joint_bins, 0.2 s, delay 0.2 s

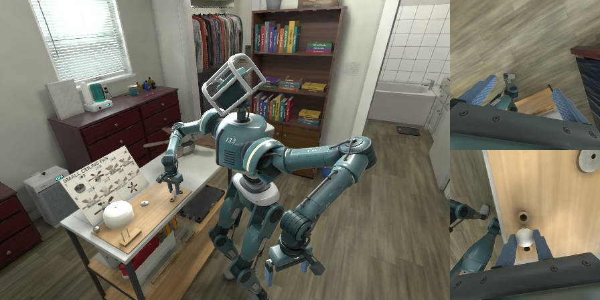R joints 45 63 -70 127 -119 86 23, 324 -244 57, 0 -1 -100, 63 -78 1, 32. L joints 46 128 -63 120 109 -69 75, 210 528 231, 1 -1 -100, 99 -16 1, 110. Torso joints 433. Base. Camera 559 822 906, -41 -77 -49, -87 49 -4

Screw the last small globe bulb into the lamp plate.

137 145 139 140 148 134 116 68 128 128 128 128 128 128 128 255 128 128 128 128
